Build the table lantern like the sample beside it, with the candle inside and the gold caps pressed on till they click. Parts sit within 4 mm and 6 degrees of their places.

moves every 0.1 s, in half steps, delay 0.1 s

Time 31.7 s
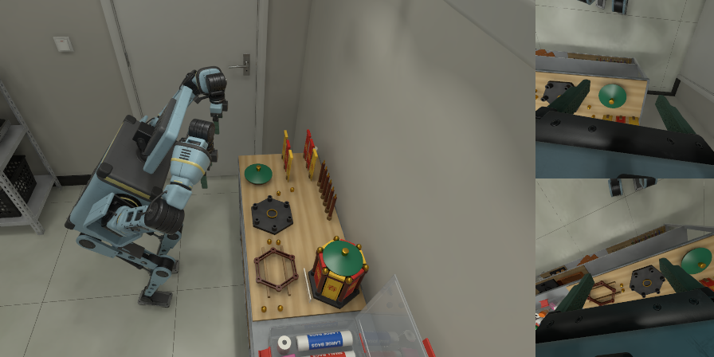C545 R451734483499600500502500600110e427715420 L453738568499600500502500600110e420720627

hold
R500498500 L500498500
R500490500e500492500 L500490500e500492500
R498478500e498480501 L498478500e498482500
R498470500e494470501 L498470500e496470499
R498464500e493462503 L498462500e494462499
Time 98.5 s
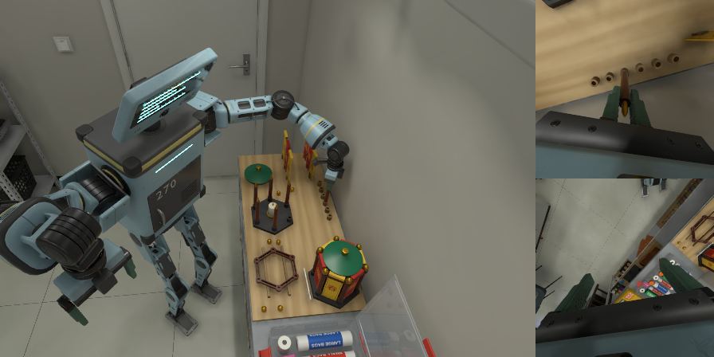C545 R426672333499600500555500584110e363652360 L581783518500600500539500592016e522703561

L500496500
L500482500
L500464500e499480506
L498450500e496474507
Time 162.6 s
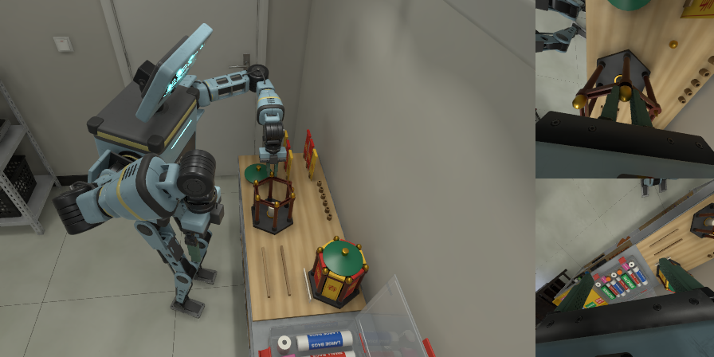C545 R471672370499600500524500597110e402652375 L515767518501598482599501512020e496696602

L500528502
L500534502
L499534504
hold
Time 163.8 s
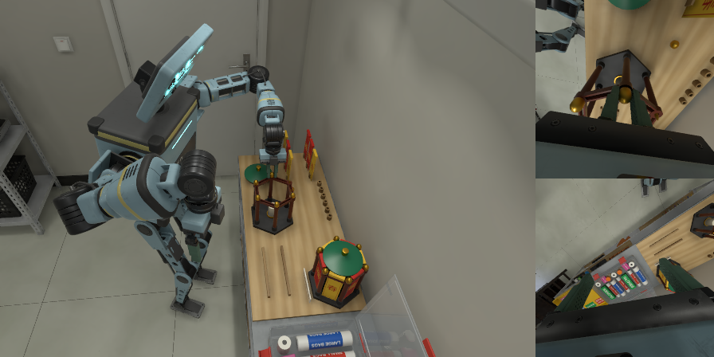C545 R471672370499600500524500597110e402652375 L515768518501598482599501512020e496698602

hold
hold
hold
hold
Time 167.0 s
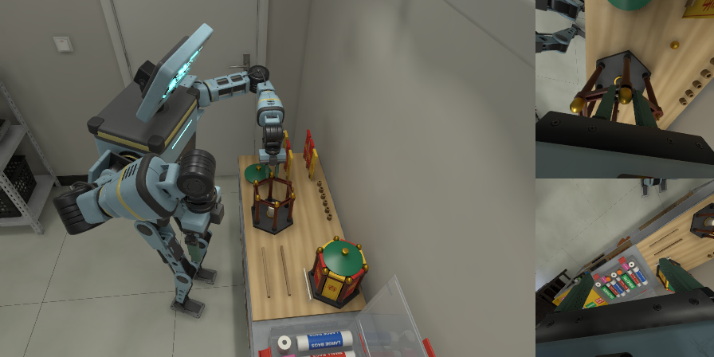C545 R471672371499600500524500597110e402652375 L514768518501599483599501512030e496697601

L501464502522500503500
L500466502522500503500
L500478502514500501500
hold
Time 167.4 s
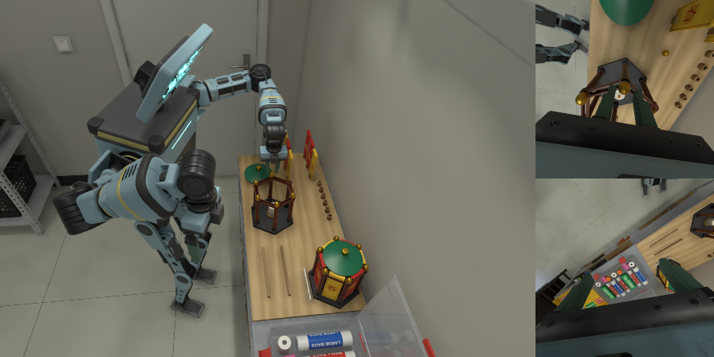C545 R471672370499600500524500597110e402652375 L514761519499600498599501512030e499692595

L500500502502500500500
L500502500500500500470
L500500498500500500500
hold
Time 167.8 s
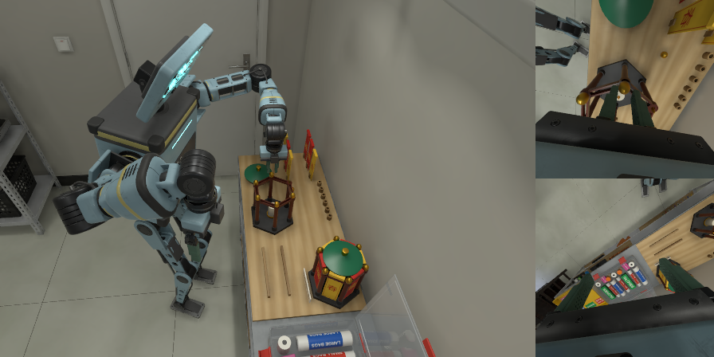C545 R471672371499600500524500597110e402652375 L514761519499600499599501512016e499691594

L500500500
L500502500
L500514500
L500524500
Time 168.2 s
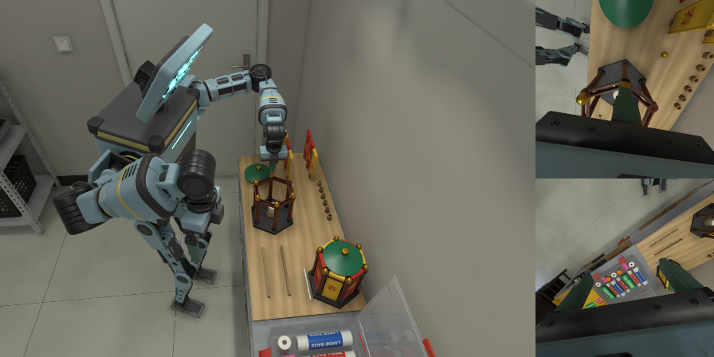C545 R470672371499600500524500597110e402652375 L514762519499600499599501512000e499691594

L500524500
L500528502
hold
hold
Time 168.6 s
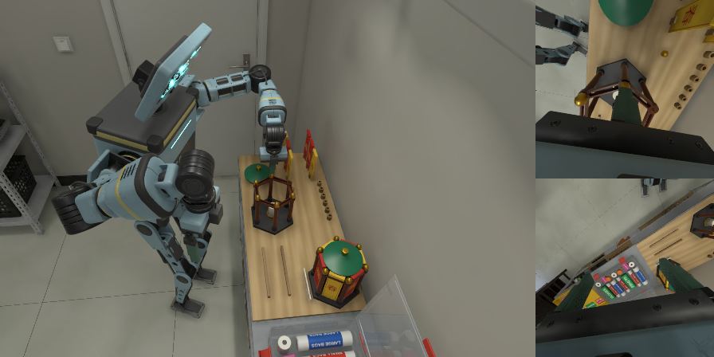C545 R470672370499600500524500597110e402652375 L515763518500600499599500512000e499692593

hold
hold
L499514504
L499500504502500500529
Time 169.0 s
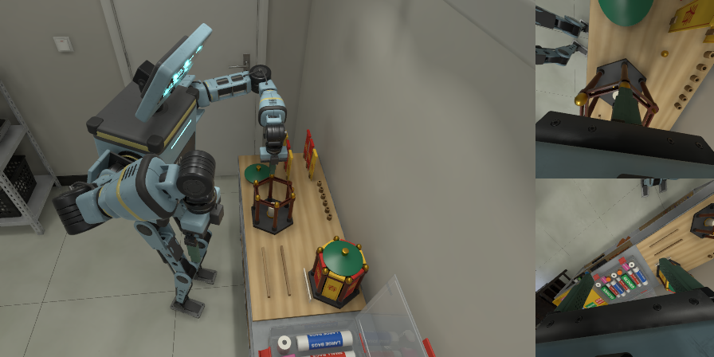C545 R470672370499600500524500597110e402652375 L515763518500600499599501512000e499692593

L500498502
L500498500500500500500
L498498500
hold
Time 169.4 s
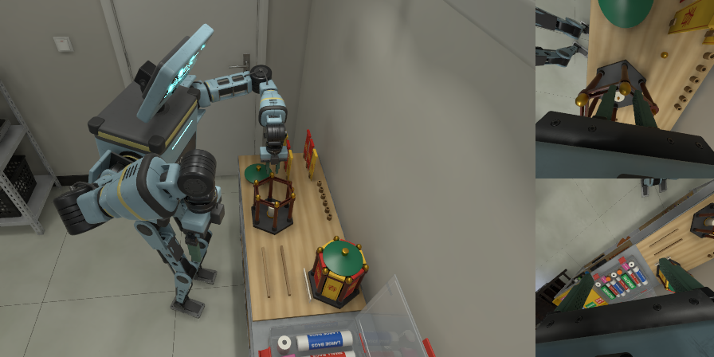C545 R471672371499600500524500597110e402652375 L515762519499600500599501512029e500692594

L500510500e500496498
L500522500
L500526500
L500526500
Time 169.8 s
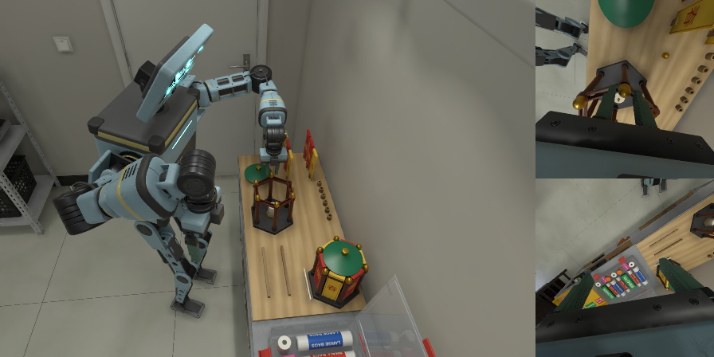C545 R471672370499600500524500597110e402652375 L514765519499600500599501512029e500692593

L500520500
L500510500
hold
L500502500500500500471
hold
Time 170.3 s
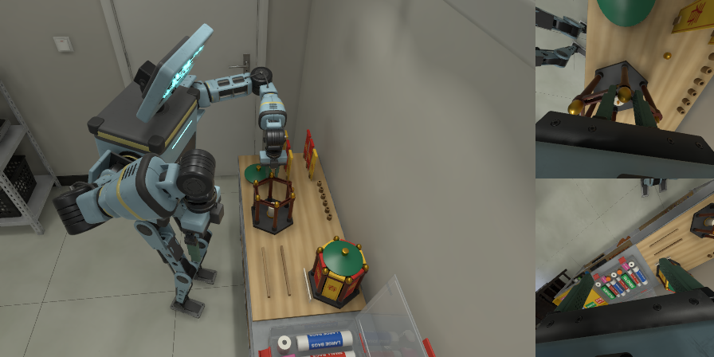C545 R470671371499600500524500597110e402652375 L515768519499600500599501512029e500694593

hold
hold
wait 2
L500496500
L500494500
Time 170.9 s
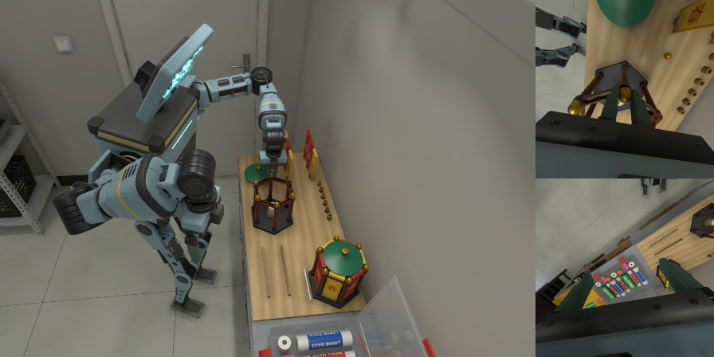C545 R471672370499600500524500597110e402652375 L514768519499600500599501512020e500694593

L500494500
hold
hold
hold
L500504500
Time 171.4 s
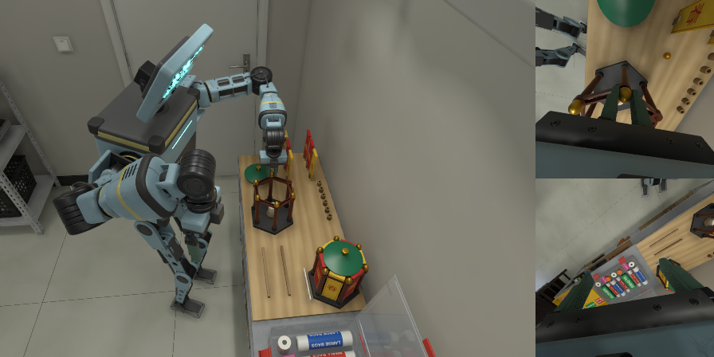C545 R471672370499600500524500597110e402652375 L514767519499600500599501512020e500694593

L500508500500500500518
hold
hold
hold
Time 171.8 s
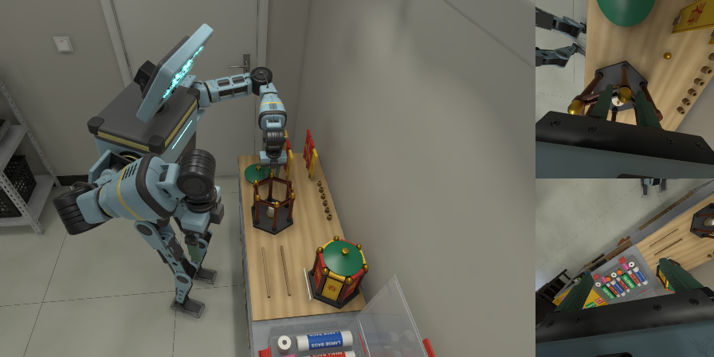C545 R471672371499600500524500597110e402652375 L514768519499600500599501512038e500694593

L500498500
L500480500
L500462502
L500454510500498500500
L499462522500494500500
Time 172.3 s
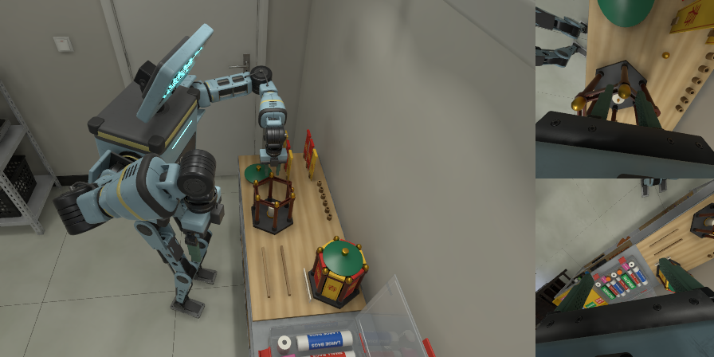C545 R471672370499600500524500597110e402652375 L514763519499600500599501512038e499691594

L506488545500486500500
L514518563500478500500e476506550
L534550564500472502500e482518541
L552570549500470502500
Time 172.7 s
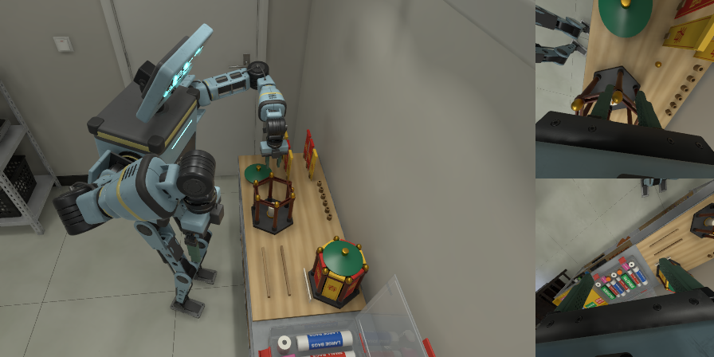C545 R470672370499600500524500597110e402652375 L517762529500600499597501525038e495692603

L563584531500470500500
L570582516500470498500
L570586510500472498500
L564590507500474500500
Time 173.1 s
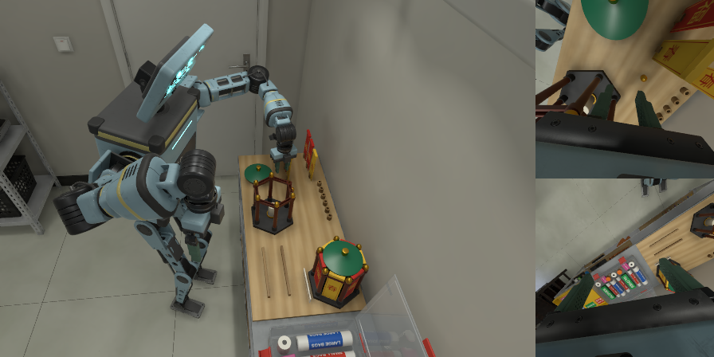C545 R471672371499600500524500597110e402652375 L529778535499600499590501543038e496699602

L555590509500478500500e515542460
L545584511500482498500
L531566509500488498500
L513548505500494498500
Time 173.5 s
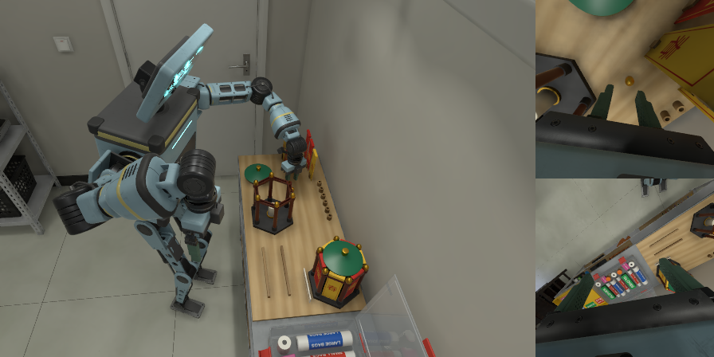C545 R471672371499600500524500597110e402652375 L541797537499600499581501558038e499709594

L506524501
hold
hold
hold
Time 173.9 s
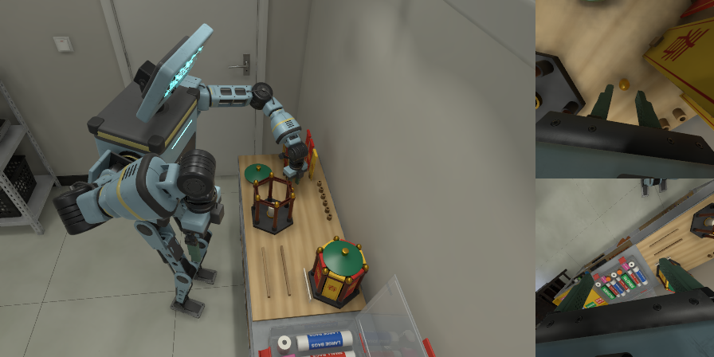C545 R470672371499600500524500597110e402652375 L543803538500600500580500560038e500713592

L498512500
L498526500
L498538500500500502500
L500538500
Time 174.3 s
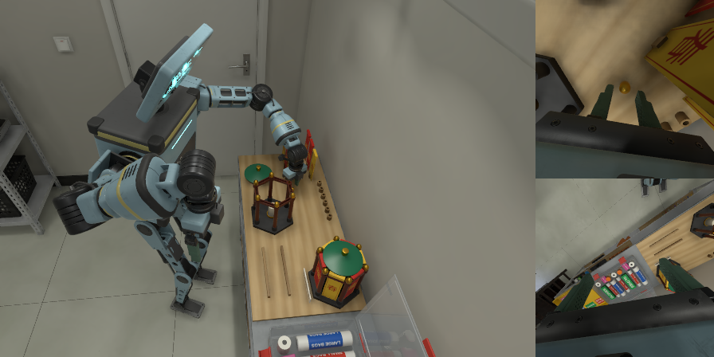C545 R471672370499600500524500597110e402652375 L542807538500600500580501560038e500714592

L500532500
L500520500
L500510500
L500504500
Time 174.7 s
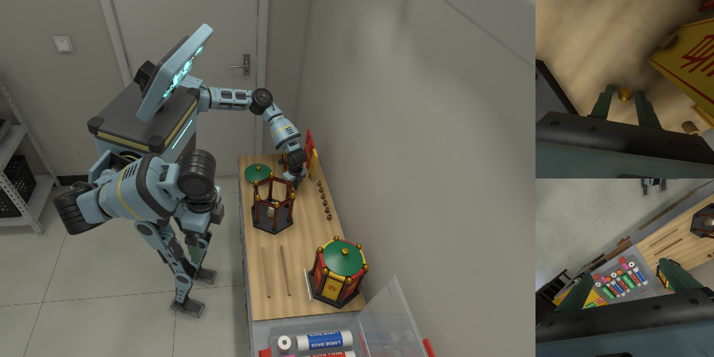C545 R471672370499600500524500597110e402652375 L542813538499600499580501560038e500718590

hold
L500500500500500500462
hold
hold
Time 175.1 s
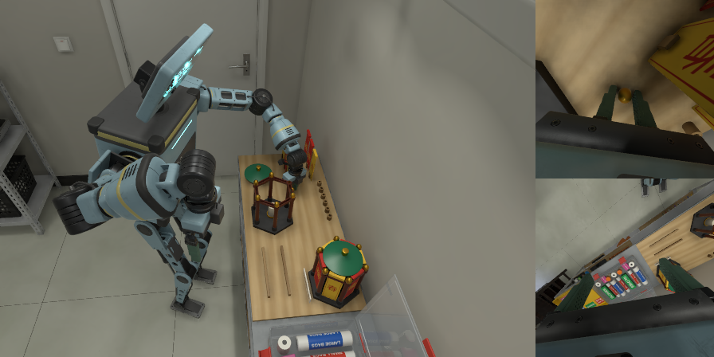C545 R471672370499600500524500597110e402652375 L542813538499600499580501560021e500719590

hold
L500496500
L500480500
L500458500e502472511
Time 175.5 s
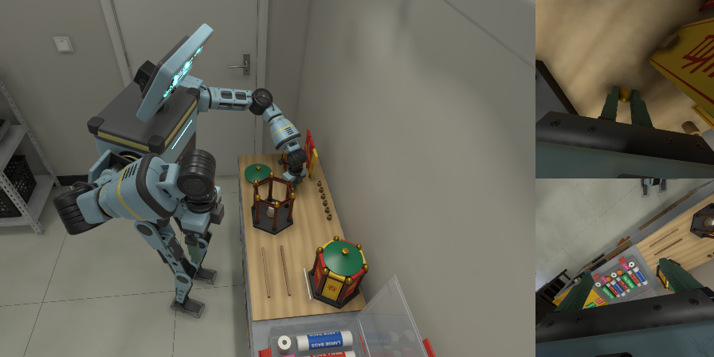C545 R471672370499600500524500597110e402652375 L542811538499600499580501560020e499718590

L499434496e503458515
L498416491e500452516
L493408484e501452515
L495404478e500452508
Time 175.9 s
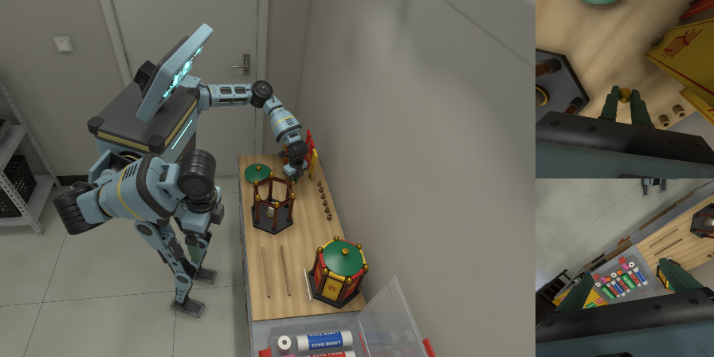C545 R470671371499600500524500597110e402652375 L542794536500600499580501560020e500708594

L490408471e502456500
L490408465e504456493
L486414456e506458485
L485418449
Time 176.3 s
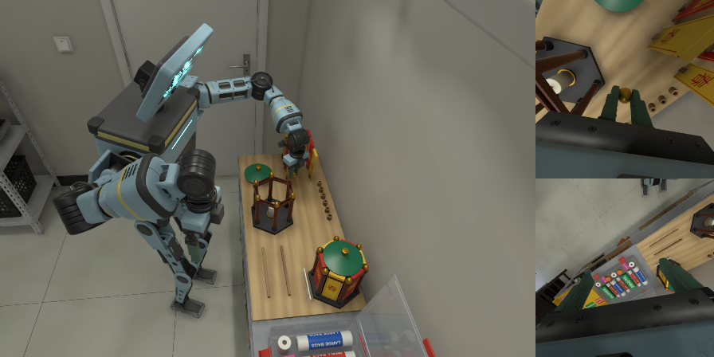C545 R471672371499600500524500597110e402652375 L540777530499600499580501560020e500701594

L483424441
L480436436
L480456436
L484478445
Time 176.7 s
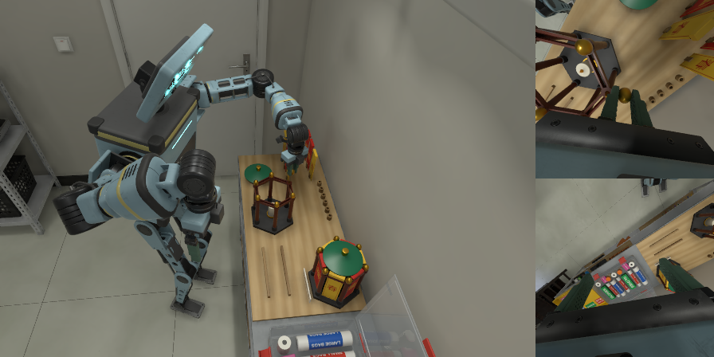C545 R470672371499600500524500597110e402652375 L536762517499600500580501560020e502693587

L490504463
L494518480
L497516493e502500492
hold
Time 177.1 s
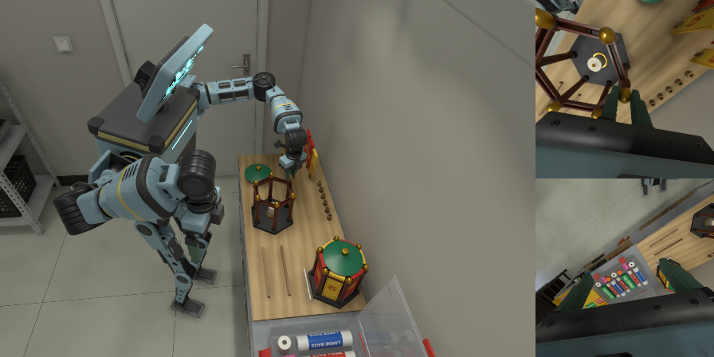C545 R471672370499600500524500597110e402652375 L534763510499600500580501560020e503693581

hold
hold
L500504502500500498500
L500510502
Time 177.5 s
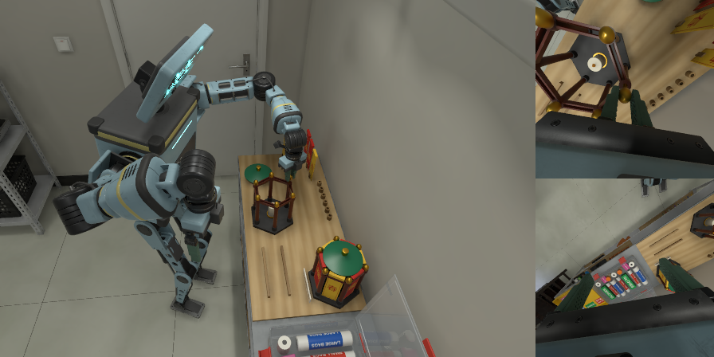C545 R470672370499600500524500597110e402652375 L534763510499600499580501560020e504693580

L500516500
L502520500
L502520500
L500520500
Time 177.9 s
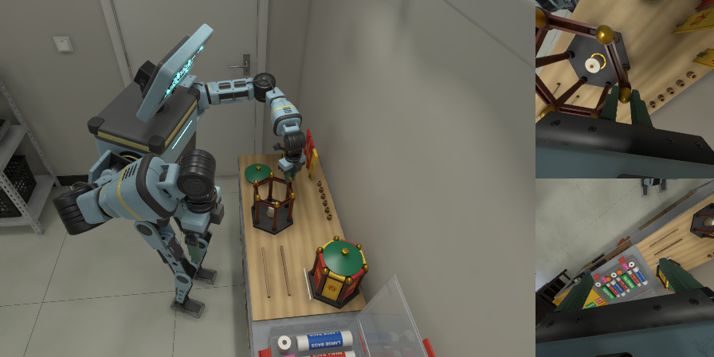C545 R471672370499600500524500597110e402652375 L534767510500600500580501560020e504695580

L498520500
L500522500
L500530500
L500538502
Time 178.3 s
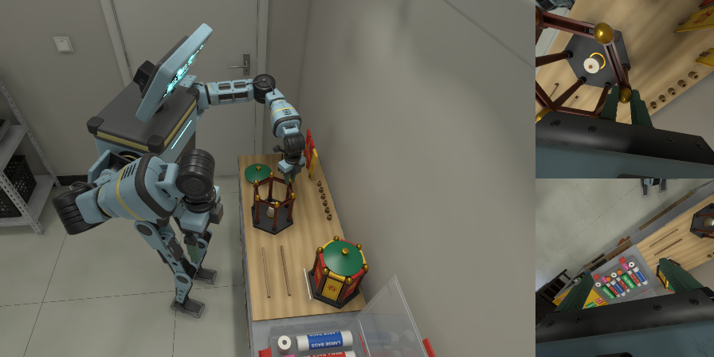C545 R470672371499600500524500597110e402652375 L534769510500600499580500560020e504696580

L499534504
hold
L499534504
hold
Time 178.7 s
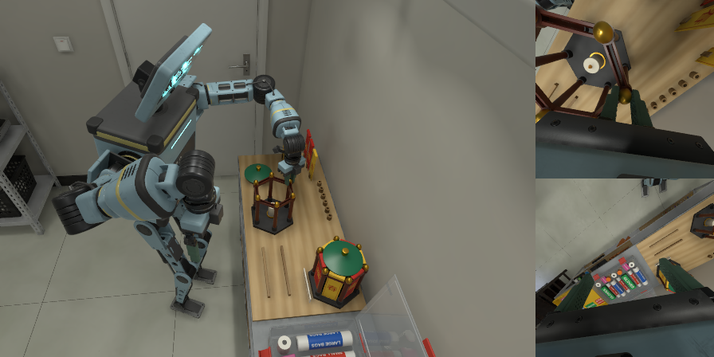C545 R470672370499600500524500597110e402652375 L534769510500600499580500560020e504696580

L499532504
L499520504
L499510504
L499502504
L499496504
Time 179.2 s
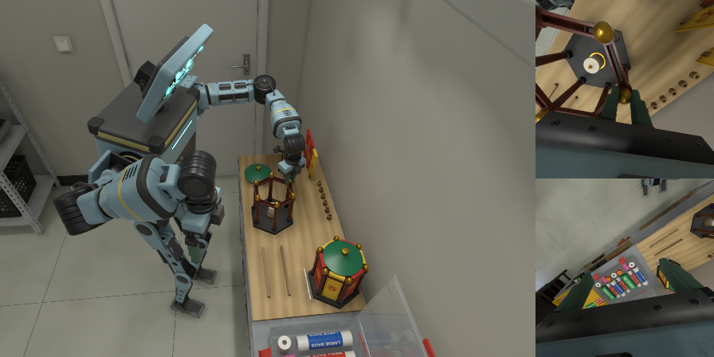C545 R471672370499600500524500597110e402652375 L534769510500600499580501560020e504697580

L499494504
hold
hold
L500498500
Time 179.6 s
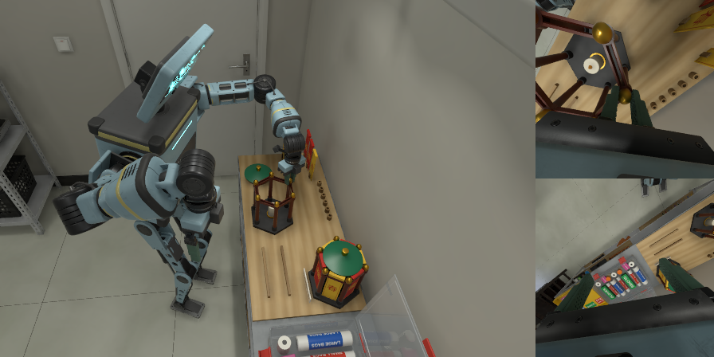C545 R470671371499600500524500597110e402652375 L534768510500600499580501560020e504696580

hold
L500502500
L500506502500500500518
L500508502
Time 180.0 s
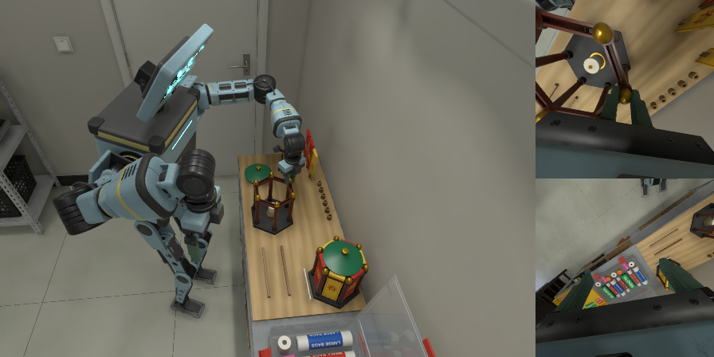C545 R470671370499600500524500597110e402652375 L534769510500600499580500560020e504696580

hold
hold
L498500500
L500486500
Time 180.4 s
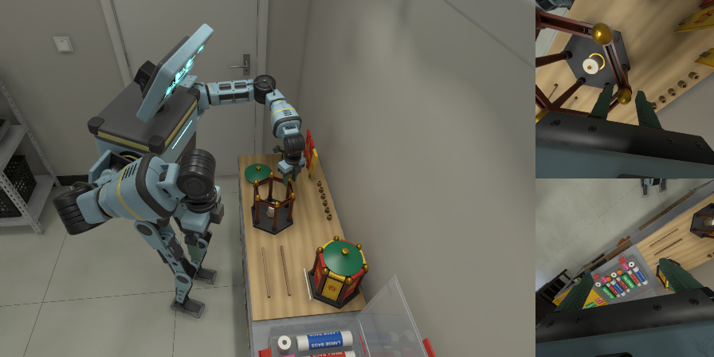C545 R470671371499600500524500597110e402652375 L534769510500600499580500560038e504697580

L500468500500500500492e498478500
L500454500
L500448502
L501458521500506502500
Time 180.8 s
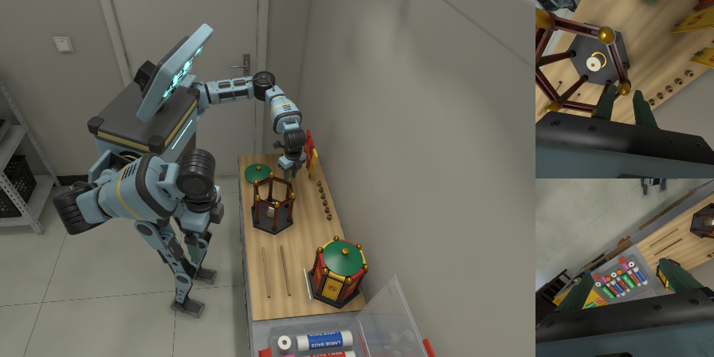C545 R470671371499600500524500597110e402652375 L534762511500600499580500560030e503693581

L503472542500512502500
L507490567501520502500
L508502586500526502500e478500567
L509514594500528502500
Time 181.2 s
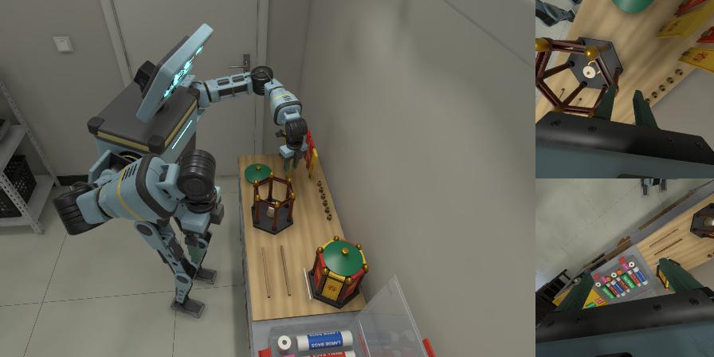C545 R471672370499600500524500597110e402652375 L535757521499600499586501551030e501691588

L508520596500530500500
L508526596500530502500
L509528594500528502500
L508528588501526502500e469512552
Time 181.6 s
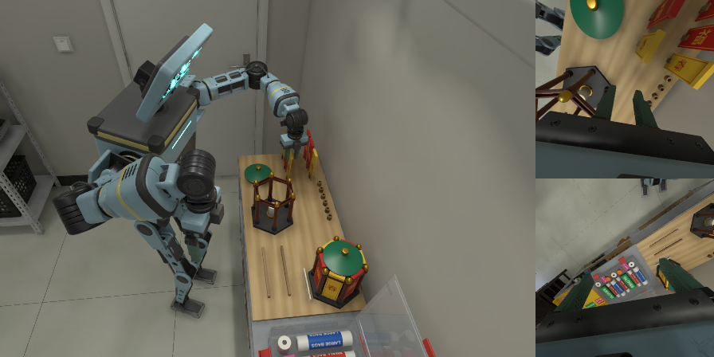C545 R471672370499600500524500597110e402652375 L537761542498600499595502531030e495693604

L507528584502526500500e471508545
L505520565500520500500
L502516544500512500500
L503508521500506500500
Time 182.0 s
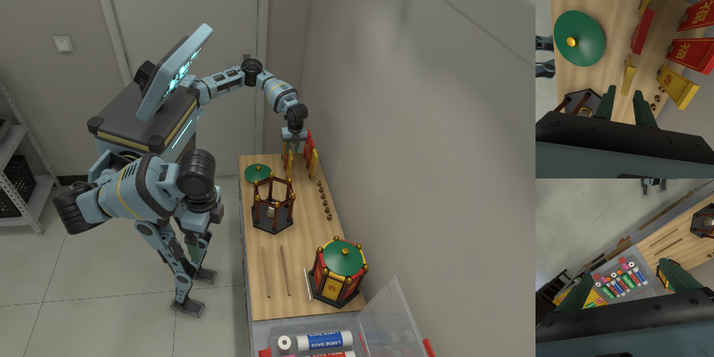C545 R470671371499600500524500597110e402652375 L538766558498600499599503515030e488696614

hold
L500500500
hold
hold
L500508500
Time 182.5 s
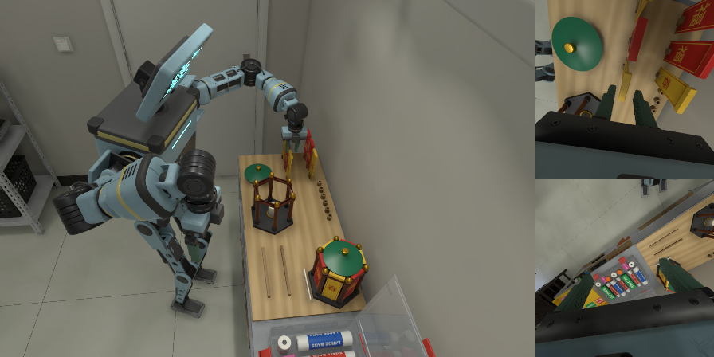C545 R470672370499600500524500597110e402652375 L539767560498600499599503513030e487697615

L498518500502502500500
L498528500
L500530500
L500524500
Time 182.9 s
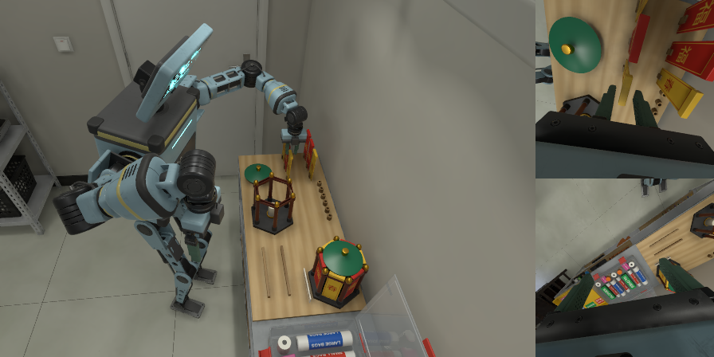C545 R471672370499600500524500597110e402652375 L538772560497600500599503512030e488699615

L500516500
L500508500
L500504500
L500502500500500500470
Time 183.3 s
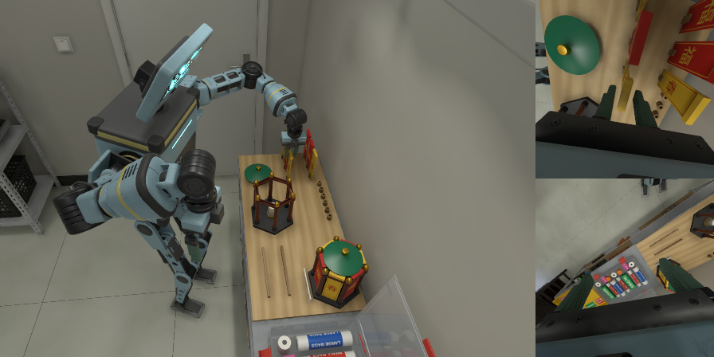C545 R471672371499600500524500597110e402652375 L538774560497600500599503512030e488699615

L500500500
hold
hold
L500498500
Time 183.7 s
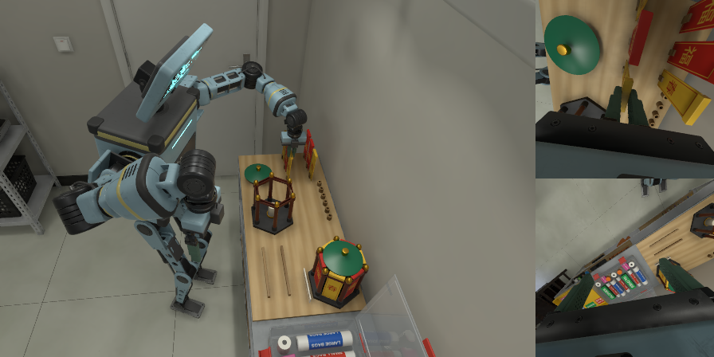C545 R471672371499600500524500597110e402652375 L538774560497600500599503512012e488699614

L500484500
L500466500
L500448500
L499436498e495472505
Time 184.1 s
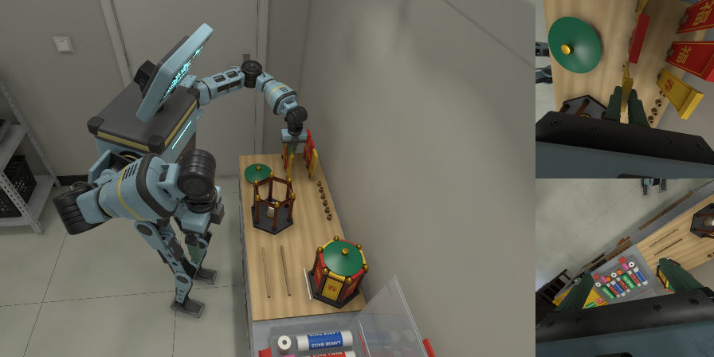C545 R471672371499600500524500597110e402652375 L538769560497600500599503512012e488698615

L489426487500508500500e495466503
L475426476500518500500e496470501
L457432465500528500500e493474503
L441442463500534500500
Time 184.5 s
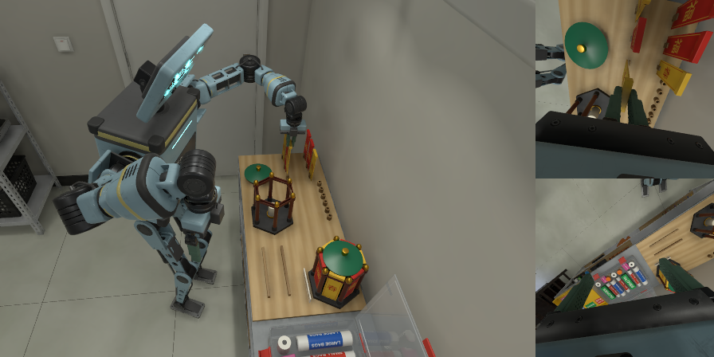C545 R471672371499600500524500597110e402652375 L535754556498600500600502503012e487692616

L430452465500536500500
L425456468500536500500
L423460468498536501500
L423462468498536501500
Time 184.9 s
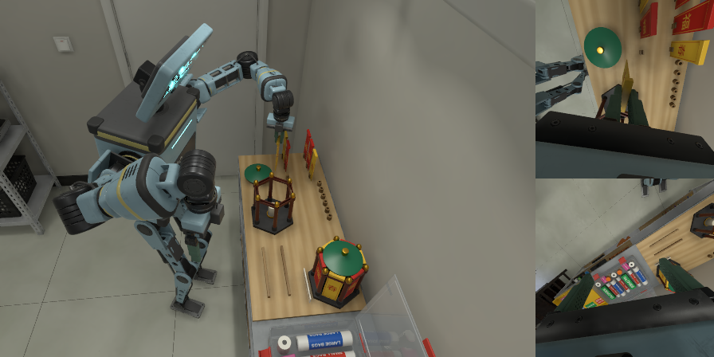C545 R471672370499600500524500597110e402652375 L520743549499600500597501477012e485688617

L430466465500536500500e499476496
L435468460500536500500
L448468451500538500500
L460468443500538500500
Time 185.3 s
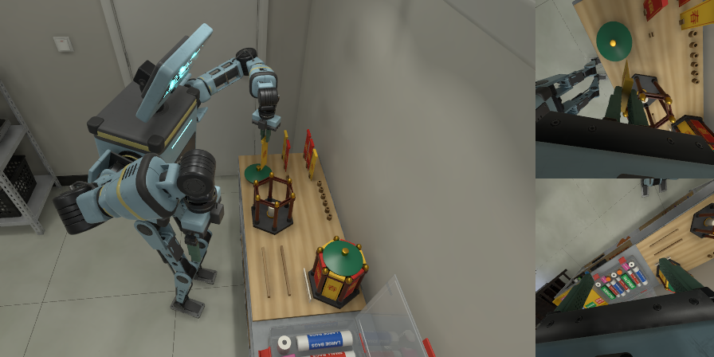C545 R470672371499600500524500597110e402652375 L504735539499600500585501448012e486683614

L477470431500536500500
L494472421498534501500
L512474414498532501500e537476422
L526478418500528500500e533478419
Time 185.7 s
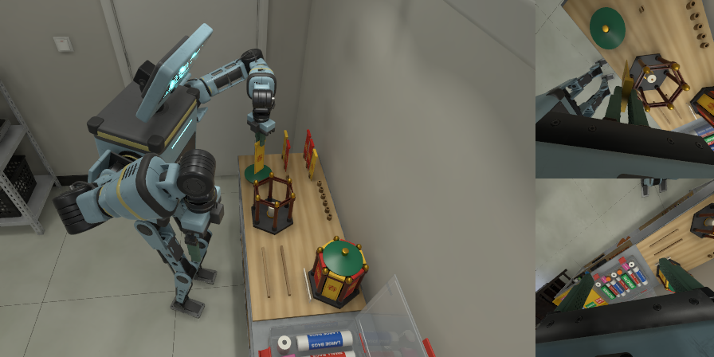C545 R470672371499600500524500597110e402652375 L501729525498600500571501430012e491679604

L528484433500522498500e524486434
L521492454499514498500e514494456
L511496478
hold
